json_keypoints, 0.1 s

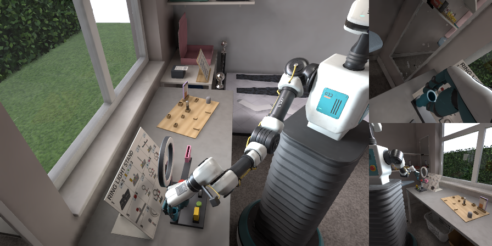R 712 -183 207, 15 -11 -98, 92 -36 18, 16, tips 4 30 125, 26 58 127, 6 66 130, -10 41 57, -21 40 52. Base. Camera 958 217 1002, -48 -61 -63, -76 64 -4
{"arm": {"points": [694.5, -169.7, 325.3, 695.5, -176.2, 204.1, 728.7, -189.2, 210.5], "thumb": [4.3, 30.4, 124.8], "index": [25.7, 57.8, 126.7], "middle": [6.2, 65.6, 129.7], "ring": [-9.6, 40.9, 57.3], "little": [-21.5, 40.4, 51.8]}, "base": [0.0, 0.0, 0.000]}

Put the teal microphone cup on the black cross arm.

{"arm": {"points": [694.3, -171.2, 317.2, 700.0, -180.2, 197.2, 718.4, -187.5, 200.3], "thumb": [22.1, 85.8, 92.3], "index": [17.2, 28.7, 111.9], "middle": [4.4, 28.4, 107.7], "ring": [-10.6, 41.9, 56.3], "little": [-21.4, 41.4, 50.8]}}
